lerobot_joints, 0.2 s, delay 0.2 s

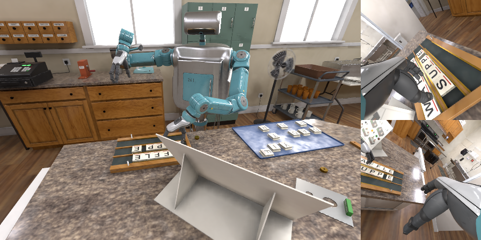R joints 68 73 -30 125 76 -97 42, 421 -343 314, 0 0 -100, 100 0 0, 96, tips 15 -12 123, 21 106 124, 4 106 125. L joints 54 7 -38 73 49 -75 -23, 561 14 74, 0 0 -100, -50 86 0, 52, tips 15 -13 125, 21 -80 126, 4 -80 126. Torso joints 368. Base. Camera 1155 260 542, -82 -30 -48, -34 94 -1
{"right_j1.pos": 68.3, "right_j2.pos": 72.7, "right_j3.pos": -30.0, "right_j4.pos": 125.1, "right_j5.pos": 75.9, "right_j6.pos": -96.8, "right_j7.pos": 42.5, "right_grip.pos": 100, "right_thumb_x.pos": 15.0, "right_thumb_y.pos": -12.0, "right_thumb_z.pos": 123.1, "right_index_x.pos": 21.2, "right_index_y.pos": 105.6, "right_index_z.pos": 124.3, "right_middle_x.pos": 4.1, "right_middle_y.pos": 106.3, "right_middle_z.pos": 125.3, "left_j1.pos": 54.1, "left_j2.pos": 6.6, "left_j3.pos": -38.1, "left_j4.pos": 72.8, "left_j5.pos": 48.8, "left_j6.pos": -75.4, "left_j7.pos": -23.2, "left_grip.pos": 54, "left_thumb_x.pos": 15.1, "left_thumb_y.pos": -13.0, "left_thumb_z.pos": 124.6, "left_index_x.pos": 20.8, "left_index_y.pos": -80.3, "left_index_z.pos": 125.7, "left_middle_x.pos": 4.3, "left_middle_y.pos": -79.5, "left_middle_z.pos": 125.6, "t1.pos": 367.7, "forward.pos": 0.0, "left.pos": 0.0, "turn_left.pos": 0.0}

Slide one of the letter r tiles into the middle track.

{"right_j1.pos": 68.3, "right_j2.pos": 72.7, "right_j3.pos": -30.0, "right_j4.pos": 125.1, "right_j5.pos": 75.9, "right_j6.pos": -96.8, "right_j7.pos": 42.5, "right_grip.pos": 100, "right_thumb_x.pos": 15.0, "right_thumb_y.pos": -12.0, "right_thumb_z.pos": 123.1, "right_index_x.pos": 21.2, "right_index_y.pos": 105.6, "right_index_z.pos": 124.3, "right_middle_x.pos": 4.0, "right_middle_y.pos": 106.3, "right_middle_z.pos": 125.3, "left_j1.pos": 49.7, "left_j2.pos": 12.6, "left_j3.pos": -37.4, "left_j4.pos": 83.2, "left_j5.pos": 50.2, "left_j6.pos": -77.9, "left_j7.pos": -21.0, "left_grip.pos": 54, "left_thumb_x.pos": 14.5, "left_thumb_y.pos": -12.9, "left_thumb_z.pos": 124.6, "left_index_x.pos": 20.7, "left_index_y.pos": -80.7, "left_index_z.pos": 125.7, "left_middle_x.pos": 4.3, "left_middle_y.pos": -79.6, "left_middle_z.pos": 125.6, "t1.pos": 367.9, "forward.pos": 0.0, "left.pos": 0.0, "turn_left.pos": 0.0}
